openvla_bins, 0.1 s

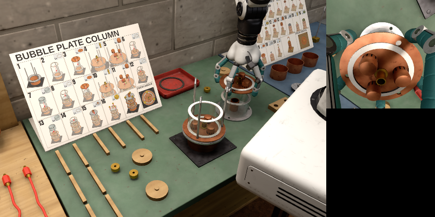R 253 -86 1056, 0 80 60, -56 -50 66, 123, tips 0 -68 147, 65 -21 147, 41 57 147, -41 57 147, -65 -21 147. Base. Camera 679, 0 -80 -60

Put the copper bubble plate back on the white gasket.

126 115 116 128 128 128 175 128 128 128 128 128 128 128 128 128 128 128 128 128 128 128 128 128 128
